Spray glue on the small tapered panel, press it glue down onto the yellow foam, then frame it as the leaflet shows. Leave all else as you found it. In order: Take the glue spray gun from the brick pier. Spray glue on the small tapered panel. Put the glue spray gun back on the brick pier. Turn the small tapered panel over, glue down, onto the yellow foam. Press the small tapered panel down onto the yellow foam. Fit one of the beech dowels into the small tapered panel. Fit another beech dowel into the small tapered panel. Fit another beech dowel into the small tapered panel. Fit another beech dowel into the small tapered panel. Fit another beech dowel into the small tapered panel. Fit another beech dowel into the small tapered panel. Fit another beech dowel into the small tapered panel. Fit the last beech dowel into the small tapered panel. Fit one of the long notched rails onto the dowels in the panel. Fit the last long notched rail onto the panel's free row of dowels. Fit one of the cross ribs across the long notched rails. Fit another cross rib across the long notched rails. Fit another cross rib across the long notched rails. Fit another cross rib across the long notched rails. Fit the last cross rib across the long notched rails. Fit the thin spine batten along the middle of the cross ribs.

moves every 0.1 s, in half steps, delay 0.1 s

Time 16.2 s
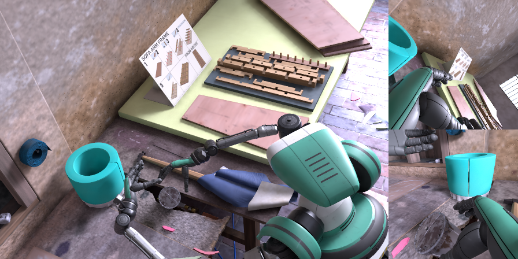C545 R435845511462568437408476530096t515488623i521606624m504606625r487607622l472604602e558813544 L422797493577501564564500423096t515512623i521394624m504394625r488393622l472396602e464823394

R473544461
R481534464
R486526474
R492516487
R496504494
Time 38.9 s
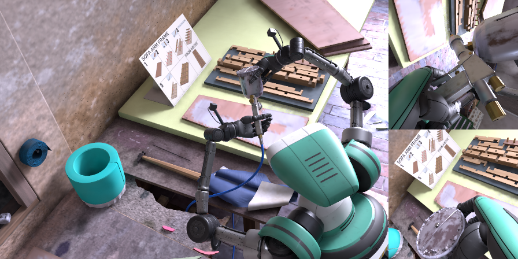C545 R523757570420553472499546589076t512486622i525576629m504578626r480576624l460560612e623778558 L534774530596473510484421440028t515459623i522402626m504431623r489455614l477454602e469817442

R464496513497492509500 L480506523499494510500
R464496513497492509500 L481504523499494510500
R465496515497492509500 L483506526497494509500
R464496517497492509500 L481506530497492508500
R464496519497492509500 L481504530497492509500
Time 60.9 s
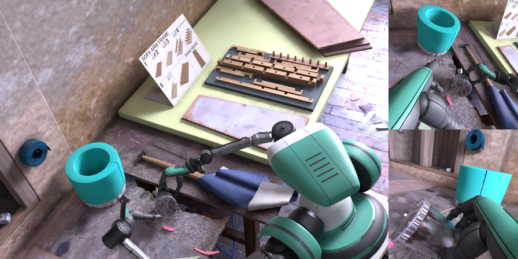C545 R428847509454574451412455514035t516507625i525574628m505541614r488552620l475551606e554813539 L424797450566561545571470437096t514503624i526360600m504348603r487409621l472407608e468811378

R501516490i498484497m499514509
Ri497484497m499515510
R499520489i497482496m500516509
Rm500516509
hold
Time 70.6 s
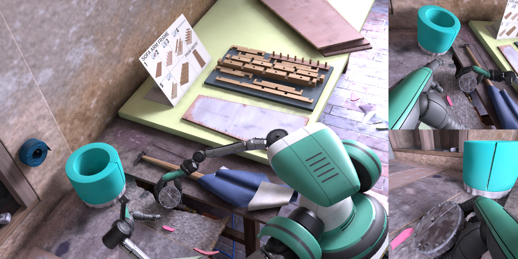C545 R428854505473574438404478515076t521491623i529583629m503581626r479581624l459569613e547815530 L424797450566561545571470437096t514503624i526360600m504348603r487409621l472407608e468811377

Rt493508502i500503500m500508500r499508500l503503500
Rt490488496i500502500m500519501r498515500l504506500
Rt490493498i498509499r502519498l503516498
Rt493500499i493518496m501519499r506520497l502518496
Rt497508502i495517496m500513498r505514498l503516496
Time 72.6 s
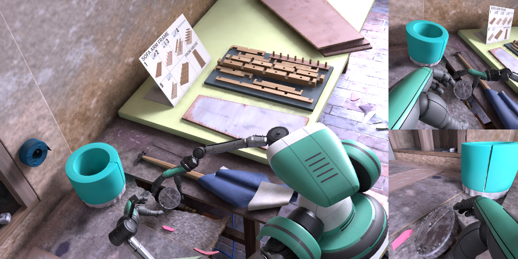C545 R430849509475573437403479515096t514486622i521606624m504606626r487607622l472602603e549812533 L429797456559567546566493425069t515493625i521414625m504405626r487415621l472416609e470814375

R517438537502500501500t501502501 L532492541524524536500t500496500i500505500m500511500r500503500
R526432543505502498500 L532492541524522536500t500501500m500511500
R540436543510504495500 L535494540524522536500t500499500m500505500
R556442545520506492500 L535494540524522536500t500502500i500500499
R571450546528508486500 L532494541524522534500t501488499i500506499m500502499
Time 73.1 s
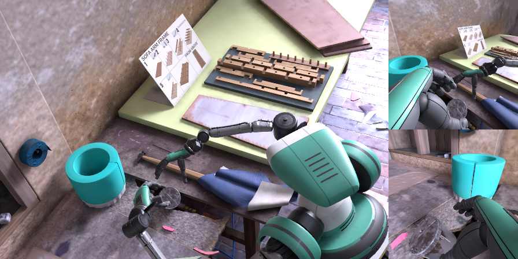C545 R439833520475579443403481516096t515488623i521606624m504606625r487607622l472601604e558799544 L437795467545574550545529416059t515491625i521418625m504415626r487418621l472416609e470820376

R581454547531510483500 L532494541524524534500t500498500i500501500m500503500
R586458546534510482500e569396522 L533494539524524536500t500490499i500505500m500504499
R586460544536510483500e566396506 L533494539524522536500t500503500i500497501m500501500
R586460544536512483500e565406497 L533494539524522536500
R586462546536512483500e562420492 L532496541522524535500
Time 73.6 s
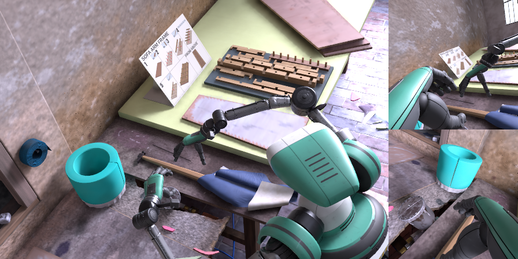C545 R461823532483594471403489522096t515488623i521606624m504606625r487607622l472601604e576774549 L445794478532575558513557419051t515485624i521420626m504419625r487418621l472416609e469828383

R586460546534510480500e561440494 L532494541524524534500
R584460544534510480500e558466503 L534494541524524534500
R584462544536512483500e554490514 L533496539524522536500
R582460543536512483500e551500518 L524496529516516527500
R582460543534510482500e545508518 L513498513509508511500
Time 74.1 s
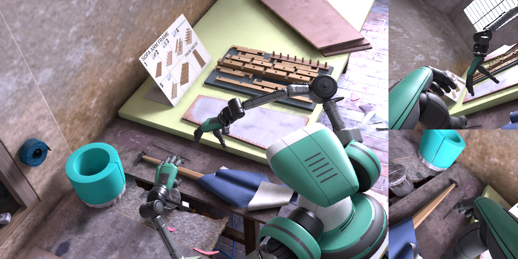C545 R484814544497600502405496531096t515488623i521606624m504606625r487607622l472601604e592765551 L452793489522571567479570432054t515487624i521419626m504418625r487418621l472416609e468834394

R561470532526508486500e528508512
R530486517513504492500e511506506
Re499502502
hold
hold
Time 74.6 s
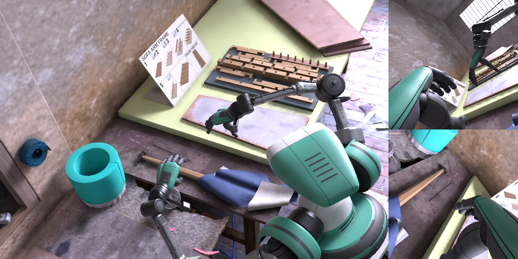C545 R492810549503599513406499534096t515488623i521606624m504606625r487607622l472601604e596767553 L453793489523570567478571433054t515487624i521419626m504418625r487418621l472416609e469835394

B502497499
B506489495
B511477491
R502502507500500500500 B516466486
B521456482
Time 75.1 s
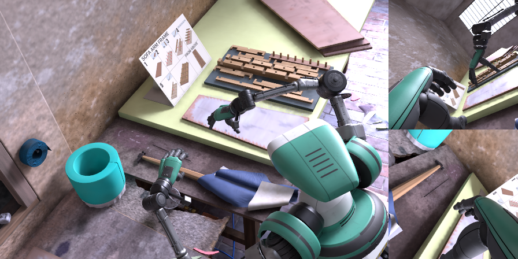C545 R497810560504599514407499536096t515488623i521606624m504606625r487607622l472601604e602767562 L457793501524570567476571434054t515487624i521419626m504418625r487418621l472416609e470835407

B525449479
B527444477
B529441476
B529440475
B528443476
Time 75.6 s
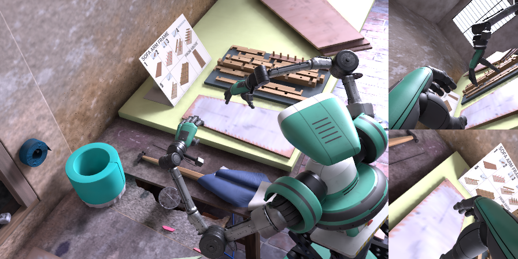C545 R519810599505599513410499544096t515488623i521606624m504606625r487607622l472601604e622767591 L473793543530571564471571436054t515487624i521419626m504418625r487418621l472416609e479835448

B525447478
L499498496 B522454481
B518463485
B513474489
B507485494
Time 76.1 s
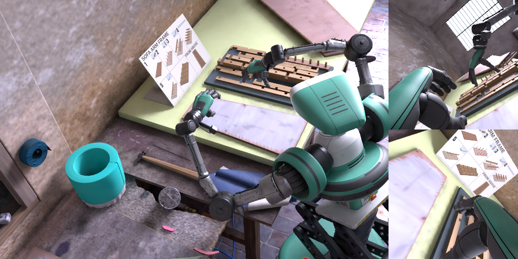C545 R537810627506599513413499549096t515488623i521606624m504606625r487607622l472601604e640767612 L488793575534571562466571438054t515487624i521419626m504418625r487418621l472416609e487835478

hold
hold
hold
hold
hold
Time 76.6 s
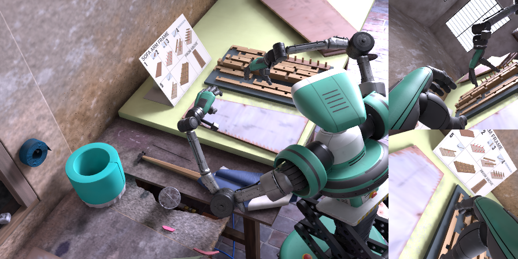C545 R538810628506599513413499549096t515488623i521606624m504606625r487607622l472601604e641767614 L489793576534571562466571438054t515487624i521419626m504418625r487418621l472416609e488835480

hold
hold
hold
Le493482477
Le488462456
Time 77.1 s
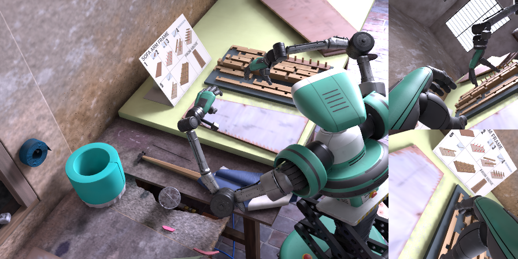C545 R538810628506599513413499549096t515488623i521606624m504606625r487607622l472601604e641767614 L489793576534571562466571438054t515487624i521419626m504418625r487418621l472416609e488833478

Le489452447
Le491452452
Le493452458
Le497456465
hold
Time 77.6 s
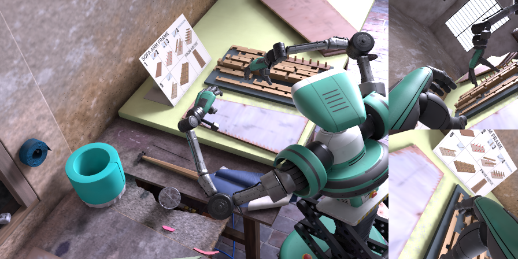C545 R538810628506599513413499549096t515488623i521606624m504606625r487607622l472601604e641767613 L489793576534571562466571438054t515487624i521419626m504418625r487418621l472416609e485821466

hold
hold
hold
hold
R504542493 L510538491
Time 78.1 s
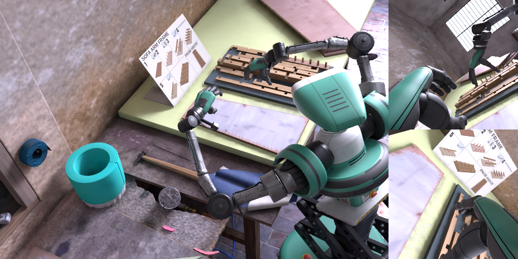C545 R538810628506599513413499549096t515488623i521606624m504606625r487607622l472601604e641766613 L489793576534571562466571438054t515487624i521419626m504418625r487418621l472416609e486820466

R506586487 L517580482e520508441
R505610485497500501500 L520602479e525508433
R505604485 L522600480e526518448
R507600486 L522600480e528534461
R506590487 L522602480497502501500
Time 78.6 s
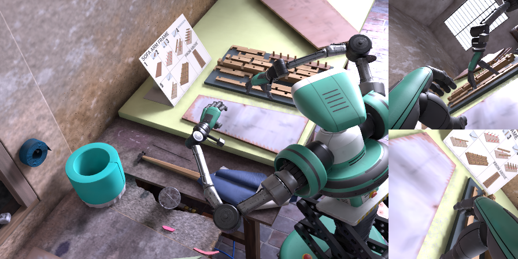C545 R539835625506599512413499550096t515488623i521606624m504606625r487607622l472601604e641774617 L494816571534570563466571438054t515487624i521419626m504418625r487418621l472416609e492825452

R501568490e489516507 L520602479
R498546489 L520600479
R493522483500502500500 L520596479
R488508475 L517590482e531538483
R483500464499502502500t505499500 L510572491
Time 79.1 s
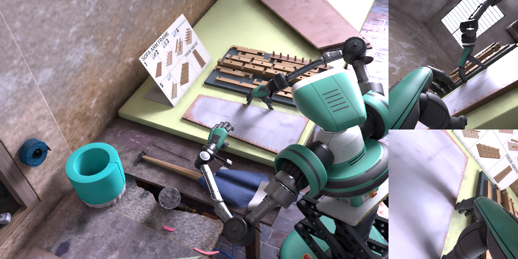C545 R538846622506599512414499551096t509488622i519606624m504606625r487607622l472601604e638776618 L499842566534571562465570438054t515487624i521419626m504418625r487418621l472416609e501836446

R480498455497502501500t508499501 L501550496
R476498447498504499500t512500501i503500500 L499528497
R473498442t515500502 Lt500501500
R473498444500502500500t517500502i506500501e462484487 Lt500503500
R473498444499502502500t518500502 L500502500t500505501
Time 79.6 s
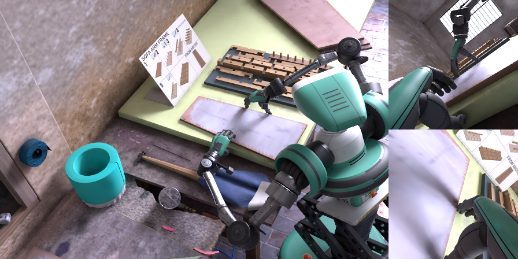C545 R534846613507599512416499555096t506488622i515605624m503606625r487607622l472601604e630774616 L500849565534571561465570438051t515484624i521419626m504418625r487418621l472416609e503839445

R471500443497502501500t520500502i508501501
R474500447497502501500t519501501i508501500 Lt500506501
R483500464t517501501i508501500
R489500477t516502501i509501500
Rt512503501i509502500
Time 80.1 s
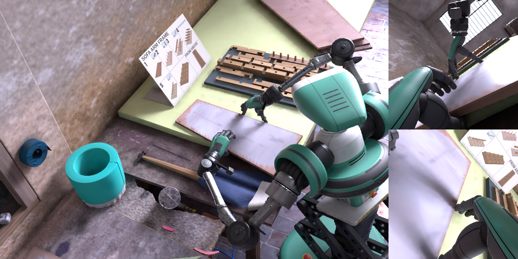C545 R530845604506599511417499556096t520486623i521604625m504606625r487607622l472601604e623773614 L499849565534572561465570438058t514491625i521419626m504418625r487418621l472416609e503839445

Rt508504501i507502499
Rt507504501i505502499 Lt501497500
Rt505504501i504503499 Lt501496500
Rt503503501 Lt502494500
Rt501503501i503502499 Lt501494500
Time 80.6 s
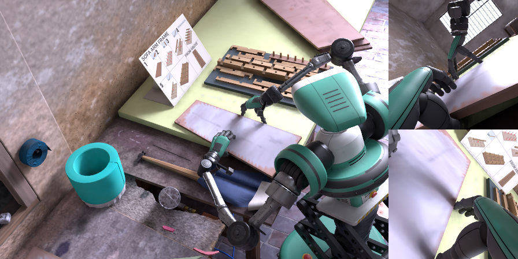C545 R530846604506599511417499556096t522488623i523606624m504606625r487607622l472601604e623773614 L499849565534571561465570438059t515493624i521419626m504418625r487418621l472416609e503839445

R499492497t500503501 L497496501500502500500t501500500i500503500m500503500r500503500l500505500
R502462505t500502501i502502499 L485490501500510500500i500505500m500505500r500505500l500507500
R510432514t498501500e527476495 L474486502500516500500t500501500r500505500l500507500
R522420522500498500500t495499500i499500500e546472497 L481488500500512500500i500506500m499505500r500505500l500507500
R537424528498496499500t495498500i497499501e559480501 L494490500i500506500m499505500r500505500l500506500
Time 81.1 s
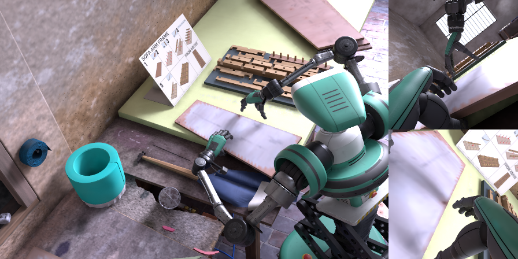C545 R532835607506599511417498556096t519490624i525607623m504606625r487607622l472602604e629770614 L496848565539571558460570441054t515493624i521424626m504423625r487423622l472424609e500839450

R558436533496490501500t496498499i496499501e582498509 L501482498i500506500m500505500r500505500l501506500
R576448537496486501500e604512512 L499472496500500500500i500507500m500505500r500505500l501506500
R588460539493484502500e613524509 L499464497i500507500m500505500r500505500l500505500
R593464538493482502500e616544508 L500456500t500497500i500507499m500505500r500505500l500505500
R594466539493480502500e611560504 L504448501t500496500i500507499m500505500r500505500l500504500
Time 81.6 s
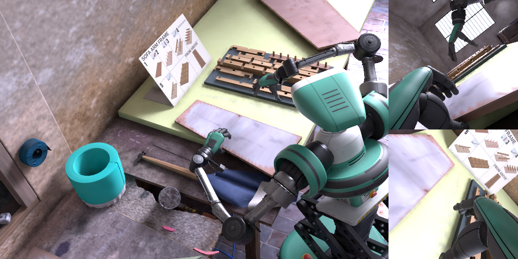C545 R551821615502600507411499545096t515488623i521604625m504606625r487607622l472602604e656774616 L495841564539571558460570441051t515499624i521435626m504431625r487431622l472433609e498836450

R596470541494482500500e604558493 L507446504t500496500i500506500m500505500r500505500l500505500
R598468542492482499500e595548482 L509440510m500505500r500505500l500504500
R596468540492482499500e587542475 L512440515i500504500m500505500r500505500l500504500
R596466541491482501500 L516436520t500496500i500506500m500505500r500505500l500504500
R586472538493482502500 L519438525i500506500m500505500r500505500l500504500
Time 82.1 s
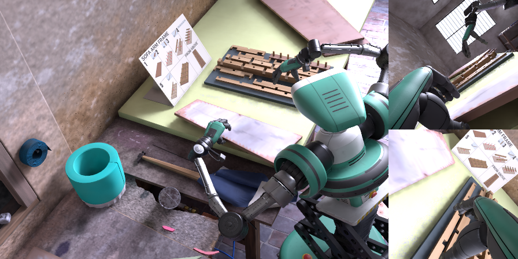C545 R576813625500600501404499529096t515488623i521604625m504606625r487607622l472602603e680787611 L497826567539571558460570441044t515499624i521442626m504439625r487439622l472440609e494831452

R555484523 L521438531i500505500m500505500r500505500l500504500
L524440534i500505499m500505500r500505500l500504500
R502498501499500497500 L526446534i500504500m500505500r500505500l500504500
L529450539497500501500m500505500r500505500l500504500
L532452547487500508500t500494501i500501500m500500499r500506500l500505500
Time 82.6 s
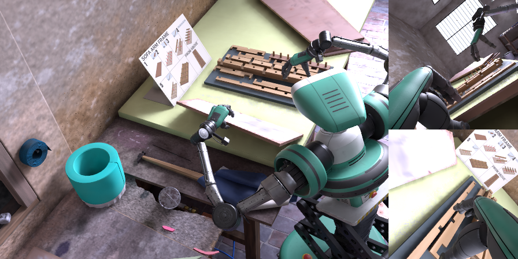C545 R582811628499600499403500524096t515488623i521604625m504606625r487607622l472602603e684790609 L503812576539572557460569440036t515498624i521449626m504447625r487446622l472446609e489828461

L535454552475500517500t500481500i499506497m500502498r500505500
L539458554469500521500t502465496i499513493m501505496
L540464556469498521500t503450489i498517489m501509495
L541468559469498523500t504458488m501508496r500501500
L541472559469500523500t504461485i496519489m501513497r500502500l501501500
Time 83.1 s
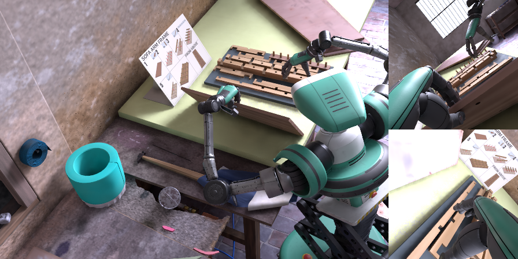C545 R582811628500600499403500525096t515488623i521604625m504606625r487607622l472603603e684790609 L512802589525590536450544426008t515477624i521455623m505454621r487451622l472450609e483817487

L543478559469500523500i496523487
L545484560469500521500t504462485i496524486m501511497e517434603
L546490562469500523500t505460484m502510495
L545496560469500521500i497521487
L539502552473500518500
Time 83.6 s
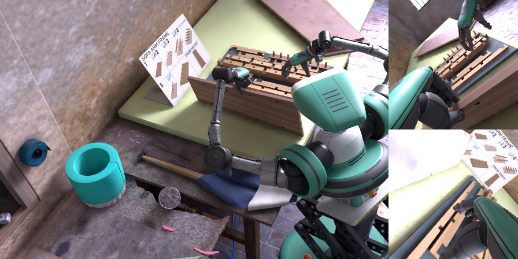C545 R582811628500600499403500525096t515488623i521604625m504606625r487607622l472603603e684790609 L522798603506599509444511418007t515479624i521457623m504457623r487453622l473451609e488801514

L531506540480500514500
L518506521489500509500
L508506507
Lt505459483m502510494
hold
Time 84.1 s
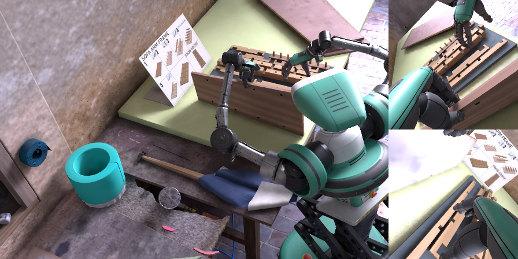C545 R583811628500600499403500525096t515488623i521604625m504606625r487607622l472603603e684790609 L525798609499600499444499417007t514478624i520457623m504457623r487453622l473451609e494795523

L503506499500500500500
L503504499
L499488496
L496474488m502511493
L483470469501502498500
L470476447500504500500t505460484i497522486m502512491
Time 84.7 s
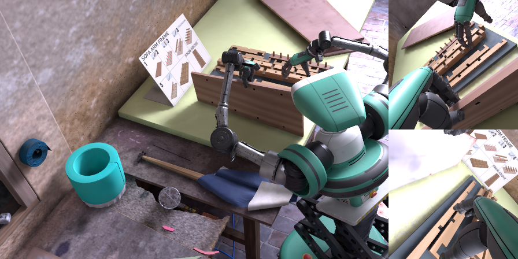C545 R583811628500600499403500525096t515488623i521604625m504606625r487607622l472603603e684790609 L525796608500600499444499417007t515478624i521456623m504456624r487453622l473451609e493794521

L461482436500506500500
R501500498 L460486433500506500500e475506451
L462490432500508500500e475506445
L462494432
L461492434497506501500
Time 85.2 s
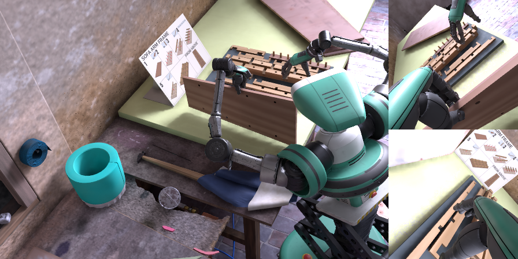C545 R583811628500600499403500525096t515488623i521604625m504606625r487607622l472603603e684790609 L514794591500600500440500420007t515478624i521456623m504456623r487453622l473451609e486797508

L460492433497506501500
L460494433498508499500i497523486m502513491
L465494437498506499500
L478492459
L493492485499502502500t503461484
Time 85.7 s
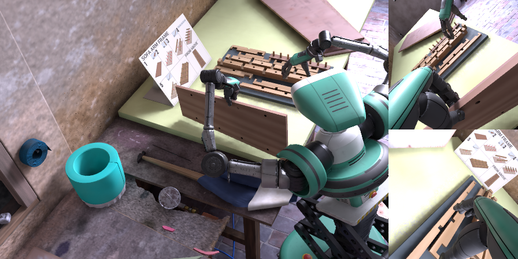C545 R582811628499600499403500525096t515488623i521604625m504606625r487607622l472603603e684790609 L504794575500600500436500423007t515478624i520456623m504456623r487453622l473451609e483800496

hold
Lm502514490
hold
hold
hold
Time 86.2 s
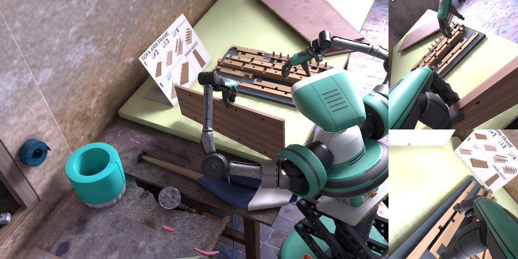C545 R583811628500600499403500525096t515488623i521604625m504606625r487607622l472603603e684790609 L504793574500600500435500424007t515478624i520456623m504456623r487453622l473451609e483800496

L503494499
Lt504461485m502515489
hold
hold
L498494495499490502500
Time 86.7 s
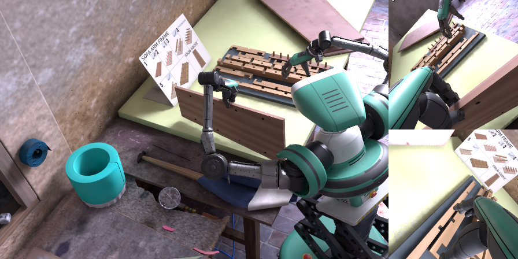C545 R582811628500600499403500525096t515488623i521604625m504606625r487607622l472603603e684790609 L504794574500600500435500424007t515478624i520456623m504456623r487453622l473451609e483800496

L494494492500482500500
L491494489500478500500
L491492489500478500500t504461485m502516488e497494472
L496492492500486500500
L501492496499494502500
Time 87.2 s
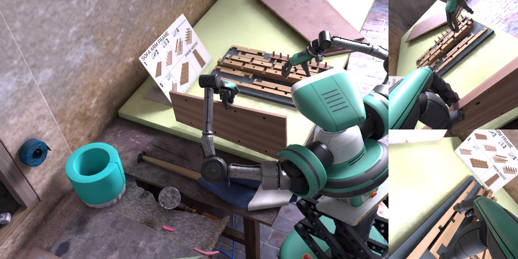C545 R582811628500600499403500525096t515488623i521604625m504606625r487607622l472603603e684790609 L502794572500600500448500415007t515478624i520456623m504457623r487453622l473451609e482800491

hold
hold
hold
hold
L503492499500502500500
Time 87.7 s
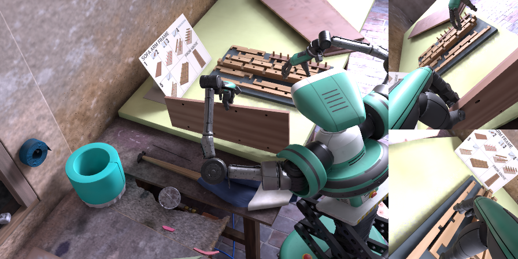C545 R582811628500600499403500525096t515488623i521604625m504606625r487607622l472603603e684790609 L502794572500600500449500414007t516478624i520456623m504457623r487453622l473451609e482800491

L503492497500508500500
L502494494500514500500t501461485m502515487
L502502494500512500500
L501510496499508502500
L501514498
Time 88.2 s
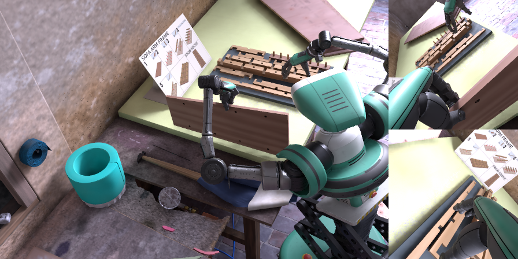C545 R582811628500600499403500525096t515488623i521604625m504606625r487607622l472603603e684790609 L502795572500600500443500418007t516478624i520457623m505458622r487453622l473451609e482801491

L502512501
L510504514492498504500
L517496529487498508500
L526498543482500511500
L528502548478500514500
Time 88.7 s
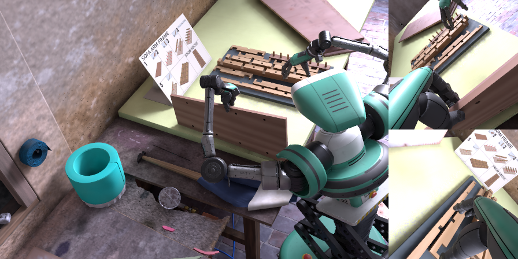C545 R583811628500600499403500525096t515488623i521604625m504606625r487607622l472603603e684790609 L504798575497600494442493419007t515479624i520457623m504457622r487453622l473451609e483799498

L531508551476500515500
L532514555473500516500e532466574
L532518555473500516500e535458565
L527520551476500515500e536452555
L517514531484500509500e524468529
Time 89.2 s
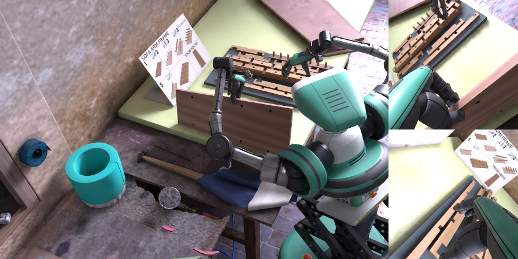C545 R583811628500600499403500525096t515488623i521604625m504606625r487607622l472603603e684790609 L511801588484594471445467423007t515479624i520457623m505457622r487453622l473451609e491789517

L504506512e508492507
Lm502516487e499506497
hold
hold
L508514520499498504500t500464489i497520488m502514490
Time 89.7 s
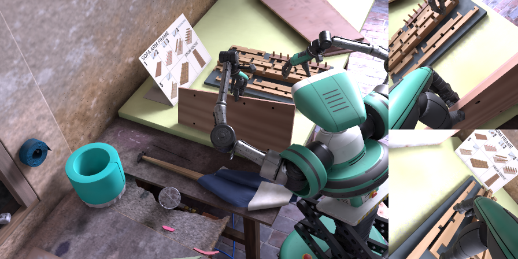C545 R583811628499600499403500525096t515488623i521604625m504606625r487607622l472603603e684790609 L513803591481592466446462425006t515479624i520457623m505457622r487453622l473451609e493788519

L518532540496496505500t500485497i499509496m501506496
L524544553494496506500t500500499i500499500m500499500
L522554552492494506500t500500499r500499500l500499500
L522560548492494506500t500500499i500498501m500498500r500497500l500497500
L523558544493494508500t500501500i500498501m500498500r500496500l500496500e530506536
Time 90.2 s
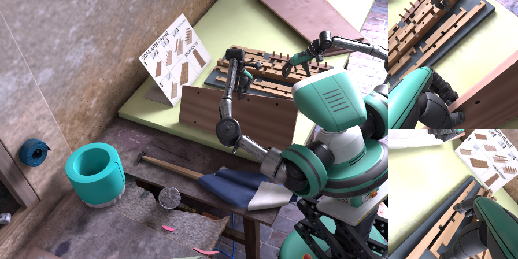C545 R583811628500600499403500525096t515488623i521604625m504606625r487607622l472603603e684790609 L518811602478589460451454426011t515481624i520455624m504455623r487453622l473450609e500789530

L522558539493496508500t500503500i500496500m500496499r500494500l500494500
L520558534493496508500t500504501i500484501m499479503r500486501l499487500
L518562527494494506500t500506500i501472498m500473501r500478500l499481500
L514560522494494506500t500509501i500463497m500475502r500476500l499480501
L509556516496498505500t500507500i500470495m501485500l500486500
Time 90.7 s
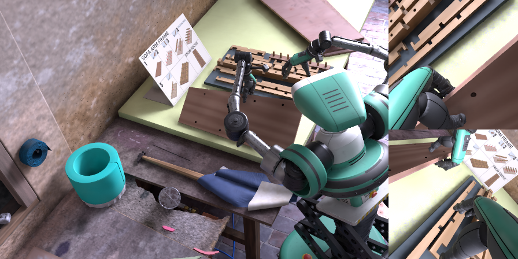C545 R583811628500600499403500525096t515488623i521604625m504606625r487607622l472603603e684790609 L524827611474584452458446427038t515486624i521434625m504432625r487434622l472430609e508793539

L507552511499500504500t500502500i500491500r500491499l500491499
L506546506t500498500i500505502m500498500l501492499
L503538503t500496500i500509503l501497500
L501532503t500495500l500501500
L501528498i500506500m500501500r501503500
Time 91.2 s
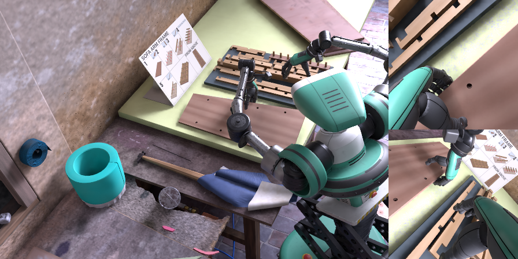C545 R583811628499600499403500525096t515488623i521604625m504606625r487607622l472603603e684790609 L525840613472582450459443428054t515488624i521418625m504421625r487419621l473417609e509799540

L499522496i500506500r501504500l500502500
L498516495i500507500
L499506497i500507500
L500502500i500507500r500503500
L501498503r500503499
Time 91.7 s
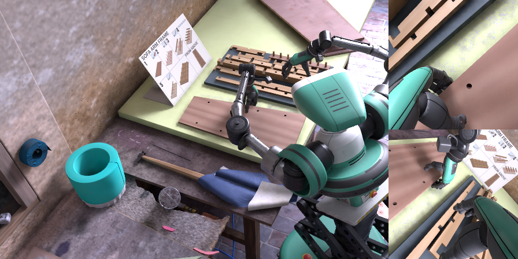C545 R583811628499600499403500525096t515488623i521604625m504606625r487607622l472603603e684790609 L525844613472583451459444428049t515485624i521421625m504422625r488421622l473419609e509801540

L501496503
L502494505
L506494508r499501500
L509494511i500504500
L510494514i500503500
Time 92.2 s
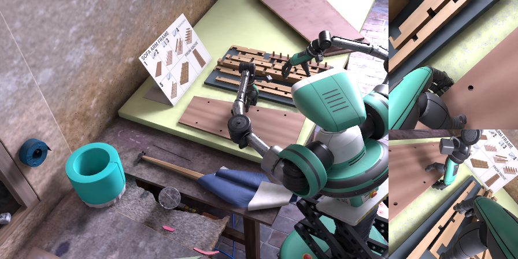C545 R583811628500600499403500525096t515488623i521604625m504606625r487607622l472603603e684790609 L526844615472582451460443428047t515485624i521423625m504422625r487422621l473419609e511800542

L511496517i500503500
L511496517r500499500
L511498517i500502500r500498500
L511500518i500497500
hold
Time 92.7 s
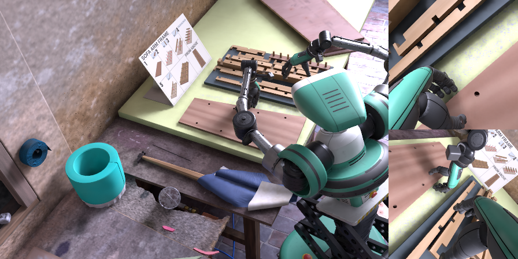C545 R583811628499600499403500525096t515488623i521604625m504606625r487607622l472603603e684790609 L529843620472583451460444428046t515485624i521426626m504422625r487422621l473419609e517799546

Li500497500
hold
hold
hold
L502500501
L501500503
